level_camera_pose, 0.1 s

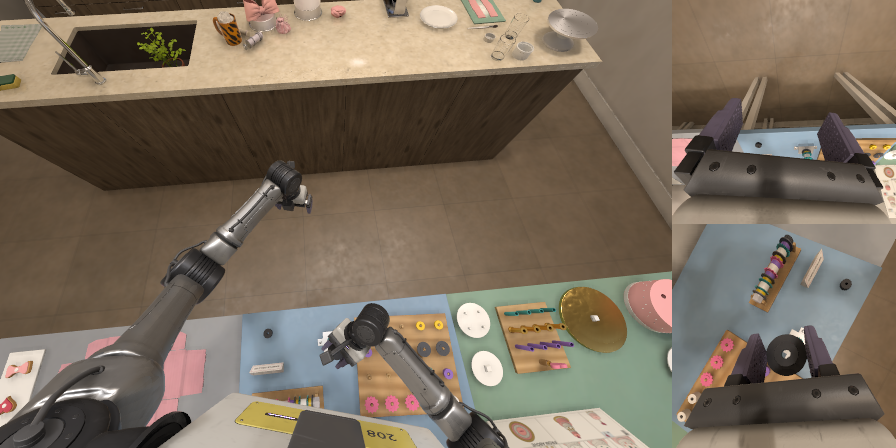R -3 738 -98, -51 73 -45, -66 0 75, 47. L -142 729 353, 0 100 0, 99 0 -15, 94. Base. Camera 1002, 0 93 36, 100 0 0
R499684226449573455434500575047 L464682338500600500599500485094 B500500500

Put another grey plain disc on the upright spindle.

R497687226449573455434500575044 L465682338
